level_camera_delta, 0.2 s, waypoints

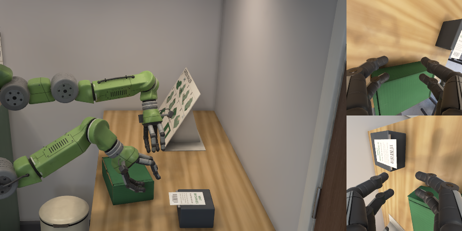R -52 744 1274, 67 73 10, -73 68 -10, 49, tips 18 -36 146, 18 29 147, -18 29 147, -18 -29 147. L -37 738 1506, 17 89 -42, 28 -45 -85, 60, tips 18 38 147, 18 -38 146, -18 -38 147, -18 39 146. Base. Camera 861, 2 37 93, 100 -4 0

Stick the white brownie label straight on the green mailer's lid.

R537518462503508469483t500512500i500495500m500495500r500505500 L500500500500500500501t500500500i500500500m500500500r500500500 B500500500
